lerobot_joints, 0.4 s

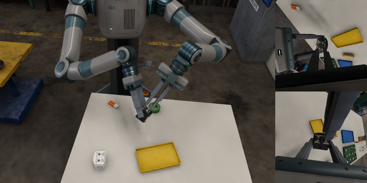R joints 65 8 -57 100 -149 92 -7, 726 84 162, 65 26 -71, 76 -34 56, 59. L joints 74 38 -55 96 -96 76 -146, 719 116 213, 33 -56 -76, 40 81 -43, 16. Torso joints 658. Camera 1311 9 888, -70 6 -71, 6 100 3
{"right_j1.pos": 65.2, "right_j2.pos": 7.8, "right_j3.pos": -57.4, "right_j4.pos": 100.0, "right_j5.pos": -148.7, "right_j6.pos": 91.6, "right_j7.pos": -7.0, "right_grip.pos": 46, "left_j1.pos": 73.7, "left_j2.pos": 37.8, "left_j3.pos": -54.6, "left_j4.pos": 96.4, "left_j5.pos": -96.0, "left_j6.pos": 75.7, "left_j7.pos": -146.2, "left_grip.pos": 13, "t1.pos": 657.6}

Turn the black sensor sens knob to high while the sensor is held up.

{"right_j1.pos": 62.8, "right_j2.pos": 3.4, "right_j3.pos": -50.0, "right_j4.pos": 81.8, "right_j5.pos": -143.4, "right_j6.pos": 76.2, "right_j7.pos": -10.5, "right_grip.pos": 38, "left_j1.pos": 77.4, "left_j2.pos": 42.7, "left_j3.pos": -50.8, "left_j4.pos": 99.0, "left_j5.pos": -90.0, "left_j6.pos": 81.2, "left_j7.pos": -146.1, "left_grip.pos": 13, "t1.pos": 659.1}
